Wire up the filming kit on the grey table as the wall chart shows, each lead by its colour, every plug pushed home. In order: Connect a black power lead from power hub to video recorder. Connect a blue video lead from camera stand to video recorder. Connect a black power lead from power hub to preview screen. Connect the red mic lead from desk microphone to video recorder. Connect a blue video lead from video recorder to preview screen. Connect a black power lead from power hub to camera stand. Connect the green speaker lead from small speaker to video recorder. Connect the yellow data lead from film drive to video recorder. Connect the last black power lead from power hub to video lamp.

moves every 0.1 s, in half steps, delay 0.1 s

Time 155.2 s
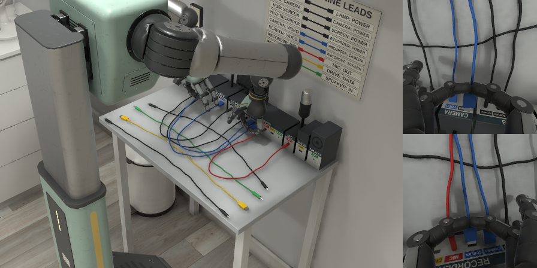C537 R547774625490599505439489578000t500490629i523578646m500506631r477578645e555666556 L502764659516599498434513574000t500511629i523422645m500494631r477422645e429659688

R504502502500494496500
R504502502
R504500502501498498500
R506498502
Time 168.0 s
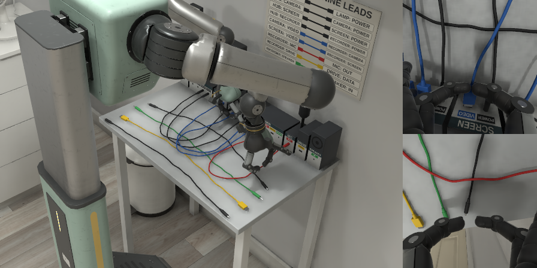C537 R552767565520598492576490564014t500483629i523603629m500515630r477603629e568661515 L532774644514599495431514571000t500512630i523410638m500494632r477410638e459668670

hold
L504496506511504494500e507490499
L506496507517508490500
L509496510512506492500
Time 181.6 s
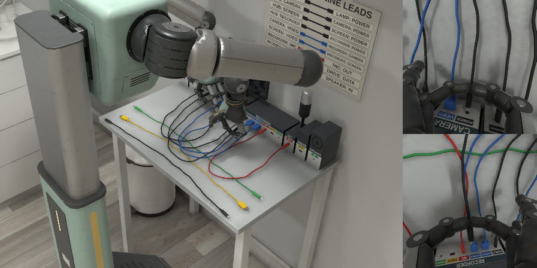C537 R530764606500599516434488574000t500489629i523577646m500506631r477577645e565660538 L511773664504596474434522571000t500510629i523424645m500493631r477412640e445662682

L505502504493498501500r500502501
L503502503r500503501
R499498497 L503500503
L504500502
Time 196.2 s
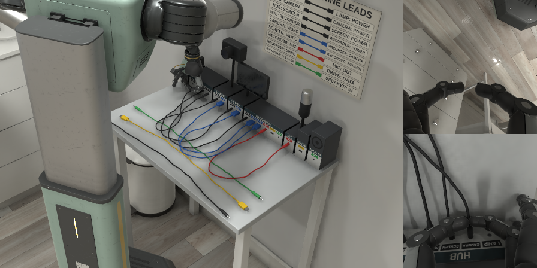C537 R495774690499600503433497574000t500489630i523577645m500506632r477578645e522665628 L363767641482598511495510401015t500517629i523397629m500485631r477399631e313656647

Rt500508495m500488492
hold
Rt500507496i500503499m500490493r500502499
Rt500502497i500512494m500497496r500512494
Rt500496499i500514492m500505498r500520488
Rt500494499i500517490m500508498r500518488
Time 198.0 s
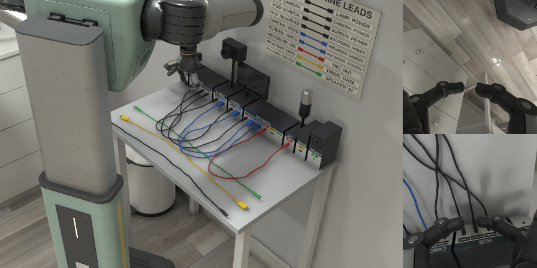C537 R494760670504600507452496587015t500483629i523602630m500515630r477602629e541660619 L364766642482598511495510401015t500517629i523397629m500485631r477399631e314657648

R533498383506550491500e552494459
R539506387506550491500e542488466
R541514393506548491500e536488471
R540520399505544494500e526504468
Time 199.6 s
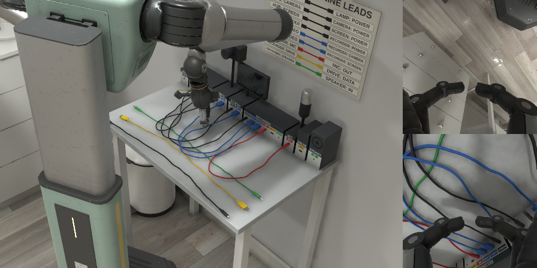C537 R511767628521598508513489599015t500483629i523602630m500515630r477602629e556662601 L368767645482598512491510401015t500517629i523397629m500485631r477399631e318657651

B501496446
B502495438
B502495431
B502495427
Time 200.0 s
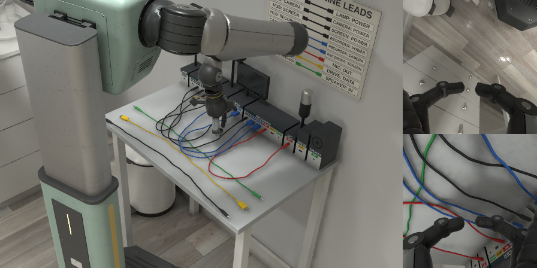C537 R526767610522598504532489594015t500483629i523602630m500515630r477602629e565662573 L389767655484598515472511405015t500517629i523397629m500485631r477399631e343657673

B501494423
B501494423
B502494424
B502495427
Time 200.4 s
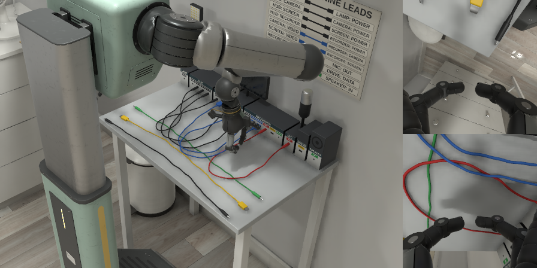C537 R539767586522598499553489584015t500483629i523602630m500515630r477602629e568662540 L416766661488598519451511414015t500517629i523397629m500485631r477399631e375657689

B502495431
B501495438
B501496446
B501497455
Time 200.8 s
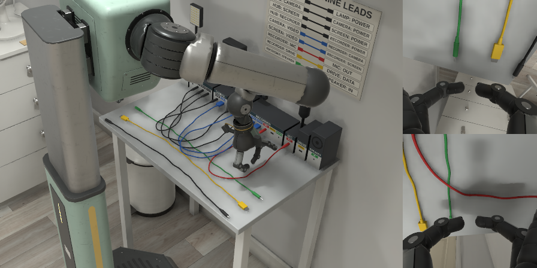C537 R545767564521598495568489572015t500483629i523602630m500515630r477602629e564662514 L438766661492598521435510425015t500517629i523397629m500485631r477399631e404657697

B501497464
B501498476
B501499488
hold
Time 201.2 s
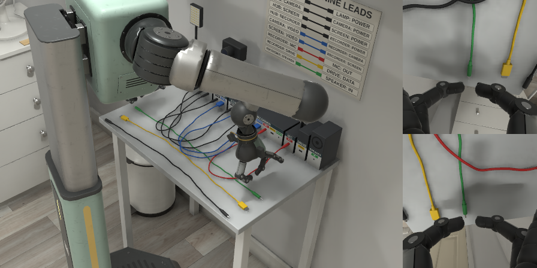C537 R546767554521598493574489566015t500483629i523602630m500515630r477602629e562662503 L448766660494598521429510430015t500517629i523397629m500485631r477399631e416657698

hold
hold
hold
L498498498
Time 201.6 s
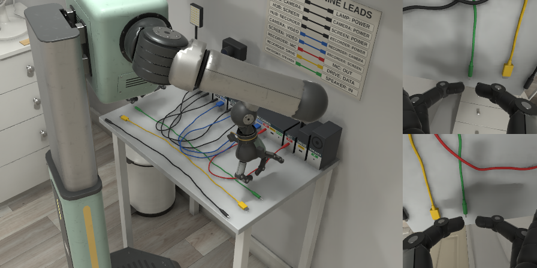C537 R546767555521598493574489567015t500483629i523602630m500515630r477602629e562662503 L447767660494598521429511430015t500517629i523397629m500485631r477399631e416657698

hold
hold
R498502498 L500502498
R499516494 L502516500
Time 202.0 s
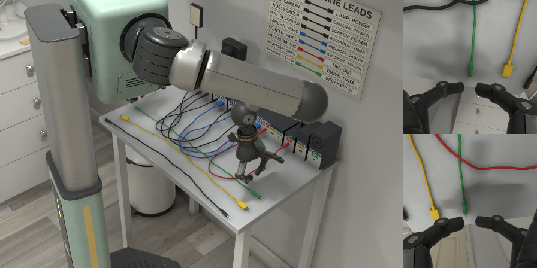C537 R546767555521598493574489567015t500483629i523602630m500515630r477602629e562662503 L447767660494598521429511430015t500517629i523397629m500485631r477399631e416657698

R499532492500502500500 L506532501
R499546492500504500500 L508546501
R501554494 L506552501
R501550494502502500500 L502550500
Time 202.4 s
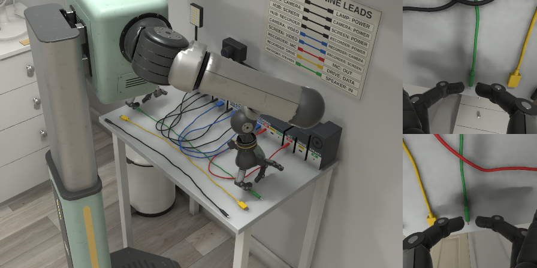C537 R546777553520598492575490565015t500483629i523602630m500515630r477602629e560668503 L449776661493598521429510430015t500517629i523397629m500485631r477399631e419662697

R499540496 L500540498
R499522496 L500520498
R498506498 L498504498
hold
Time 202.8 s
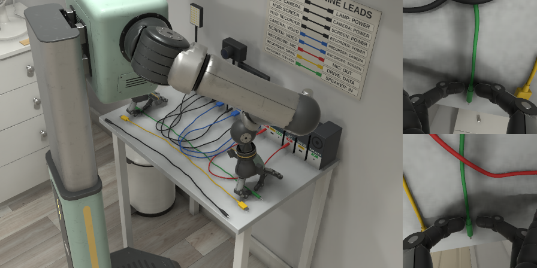C537 R546782553520598493575490565014t500484627i523602630m500515630r477602629e559670502 L449782660494598521429510430014t500516628i523397629m500485631r477399631e420664697

Rt500499502
Rt500500502m500499500 Lt500500501m500502500r500498498
Rt500503502m500496501 Lt500497501m500505500
hold
Rt500503502m500495500 Lt500497501m500505500
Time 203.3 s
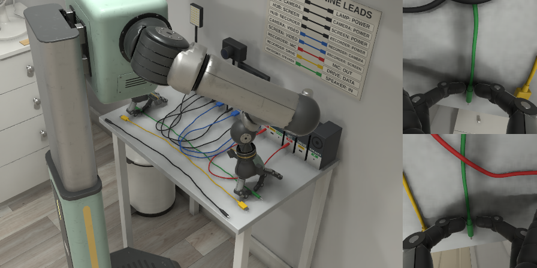C537 R546782553520598493575490565009t500486627i523602630m500513631r477602629e559670502 L449782660494598521429510430008t500514628i523397629m500488631r477400631e420664697

Rt500502502m500495500 Lt500497501m500505500
Rt500502502m500495500 Lt500497501m500505500
Rt500502502m500495500 Lt500497501m500505500
Rt500501499i500499500m500494496r500499501 Lt500500499i500501501m500503498
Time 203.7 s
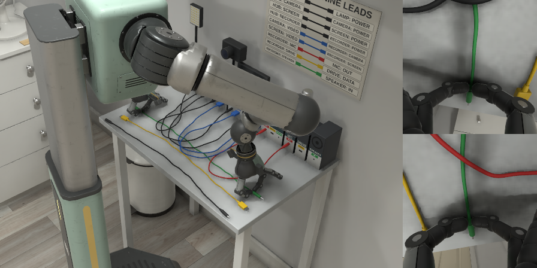C537 R546782553520598493575490565003t500489628i523602630m500509631r477602629e559670502 L449782660494598521429510430002t500511628i523397629m500492631r477400632e420664697

Rt500506496i500496503m500487491r500497503 Lt500495497i500505504m500512493r500500499
Rt500509493i500493505m500482486r500495505 Lt500490494i500506505m500518487r500503503
Ri500494505m500483488r500494505 Lt500488493i500506505m500520486r500506505
R500494498t500510495i500496503m500483489r500494505 L500494500i500506505r500506505
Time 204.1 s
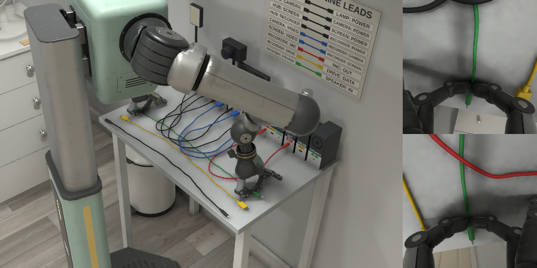C537 R546782553520598493575489565000t500489627i523594637m500507629r477599633e559670502 L449782660494598521429510430000t500511628i523402633m500494630r477403634e420664697

R498488498i500496503r500494505e505488507 L500486500i500506505r500506504
R498478498t500509496m500485491r500493505e507484507 L500476498t500490494i500507505m500517488r500505504
R498468498t500506498i500497502m500489494 L498468498t500493497i500507505m500512493r500504503
R498460498t500505498m500491495r500494504 L498462498t500495498i500506504m500509495r500505503
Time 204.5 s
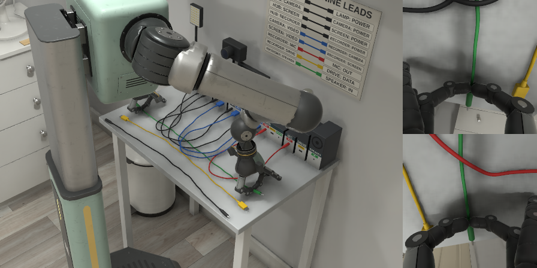C537 R546778553520598493575489565000t500489628i523590639m500507630r477591639e560668502 L449777661494598521429511430000t500511628i523409639m500494631r477410639e418662697

R498458498r500494504 L498458498i500506504r500503502
R500474498i500499500r500494503 L498474498t500494497i500504502m500510494r500501500
Ri500499501r500496502 L498490500r500502501
Ri500498501
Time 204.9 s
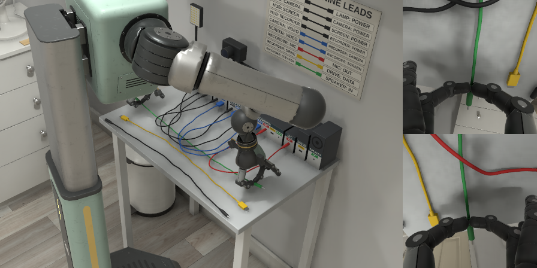C537 R546772553520598493575489565000t500489628i523588641m500507630r477585642e561665502 L449772660494598521429511430000t500511629i523415642m500494631r477413641e417660698

Ri500496502r500497502 Li500503501r500504502
R499496496i500498501r500496502 Li500504502
R490490490i500498501 Le507494503
R479482482500498500500i500497501r500499500 L498498498i500505502r500503501
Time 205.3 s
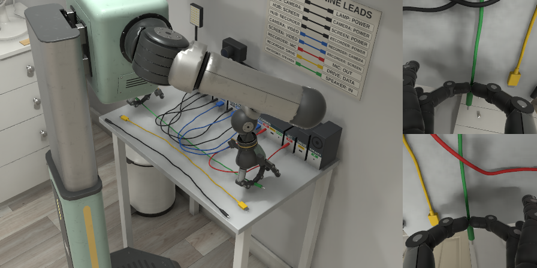C537 R545772552520598493575489565000t500489628i523585642m500507630r477581644e561665501 L449772661494598521429510430000t500511629i523418644m500494631r477417643e418660698

R465474471500490500500r500499500 L501486496498502500500
R452468463502482502500 L501472496r500503501
R441460456503478505500i500496502r500497501 L503456493498504498500r500503501
R435454453503476505500t500506497i500496502m500490494e501480464 L506446489497506495500
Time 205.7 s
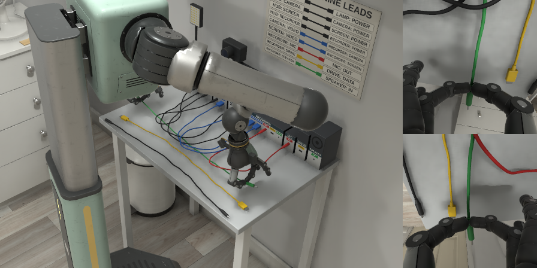C537 R537766547520598495569490571000t500489628i523582643m500507630r477580644e561663497 L450768660494598520428510431000t500511629i523422645m500494631r477420644e417658698

R444448461504476503500t500505498m500491495e503474474 L510442492497506495500
R466446477504476503500t500506497m500489494e505462483 L515448495496510497500
R508454501501466506500t500508496m500487492e504452468 L541468489496528497500
R548468525498452510500t500507496i500499500m500488493e499450461 L571486481496544499500
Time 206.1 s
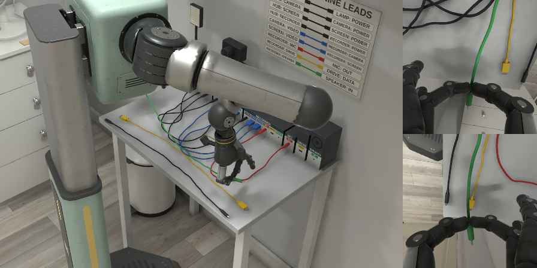C537 R528755541517598502554489583000t500489628i523578645m500507631r477578645e561657491 L453756659499598518423511437000t500511629i523422645m500494631r477422645e413653699

R570486537498444510500t500508496m500487492 L584492465498554500500
R577500543498442510500t500509495m500485490 L586490453500556500500t500493496m500512492
R577508543498442510500t500510494m500483489 L579484446498556500500t500494497m500510494e605506493
R575512543500442510500t500512493m500481487 L574480443498556500500e613482493
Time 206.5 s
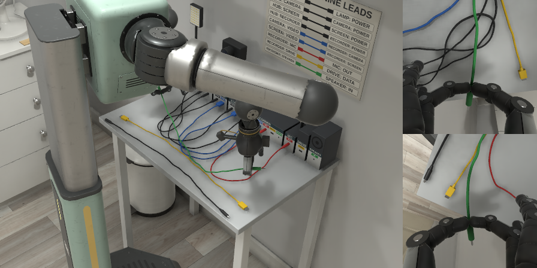C537 R545753550507600505511494599000t500490629i523577645m500507631r477578645e561649484 L473754649507599514403510478000t500511629i523422645m500494631r477422645e435656699

R573514544501442508500t500512492m500480486 L567478443498556498500t500494496m500511493e606472485
R571518544501442508500 L563476445498556498500t500492496m500513492
R572524542500442510500 L564484449498554500500t500491495m500515490
R571528544501442508500 L570494452498554500500t500490494m500517489
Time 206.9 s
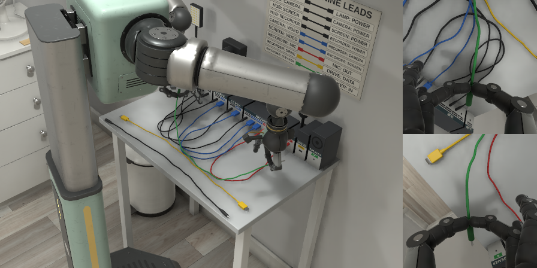C537 R562758560497600506468493594000t500490629i523577645m500507631r477578645e563648492 L488750637513599509403511520000t500511629i523422645m500494631r477422645e456653694

R569530545499444508500e509504581 L575500457498556500500t500489493m500518487
R570536548499450506500e506508597 L581504458498556500500t500488492m500520485
R572544548500472502500 L580508462498556500500
R569552547500492500500 L582512462496554497500e546500474
